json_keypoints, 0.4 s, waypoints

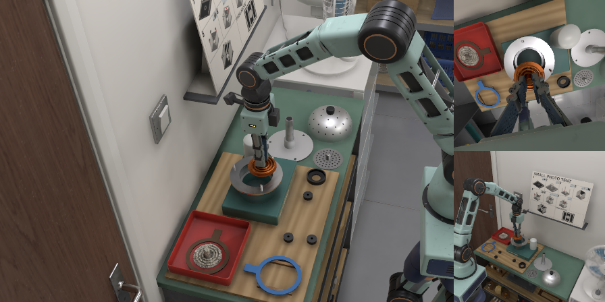R 506 -100 1045, -1 0 -100, -11 -99 0, 15. Base. Camera 257 1007 2188, 21 -68 -70, -97 -22 -8
{"arm": {"points": [507.4, -100.2, 1165.3, 507.7, -83.1, 1045.3, 504.0, -117.8, 1045.4]}, "base": [0.0, 0.0, 0.000]}

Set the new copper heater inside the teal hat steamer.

{"arm": {"points": [524.9, -108.3, 1145.4, 526.0, -98.5, 1025.4, 523.9, -118.4, 1025.4]}}
